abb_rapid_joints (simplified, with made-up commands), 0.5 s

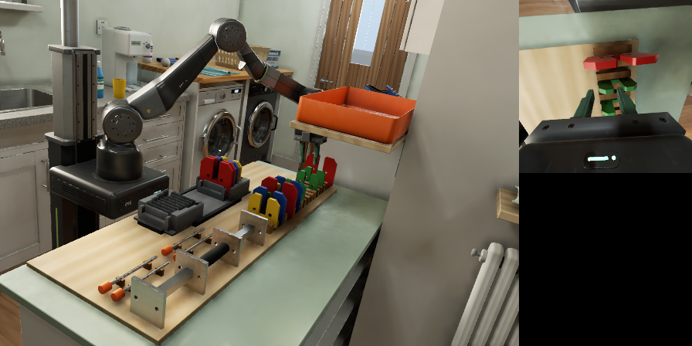R joints -51 53 58 -6 64 144, 535 455 118, 12 0 -99, 99 -1 12, 42. Torso joints 517. Base. Camera 1011 -914 573, -41 84 -35, 87 48 14
MoveAbsJ [-51.2,53.4,58.2,-5.7,64.2,143.9], v10, fine, tool0;
g_MoveTo 41.8;
Set_torso [517.5];
Set_base [0.0,0.0,0.0];

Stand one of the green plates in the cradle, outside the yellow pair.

MoveAbsJ [-51.1,53.5,58.5,-5.8,63.6,143.9], v10, fine, tool0;
Set_base [0.0,0.1,0.0];
